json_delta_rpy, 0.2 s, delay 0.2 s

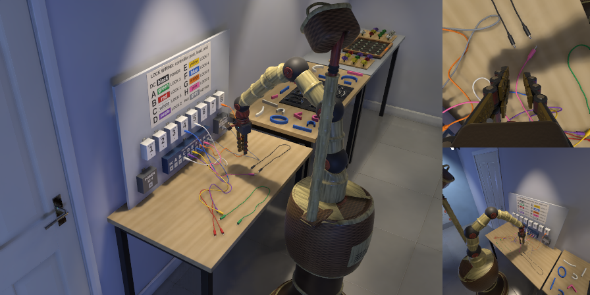R 583 -10 151, -1 -8 -100, -97 26 -1, 25. Base. Camera -832 1452 1453, 62 -57 -54, -67 -74 1

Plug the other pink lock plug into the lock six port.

{"arm": {"position": {"x": -15.2, "y": -2.3, "z": -0.5}, "rotation": {"roll": 0.3, "pitch": -0.4, "yaw": -10.7}}}
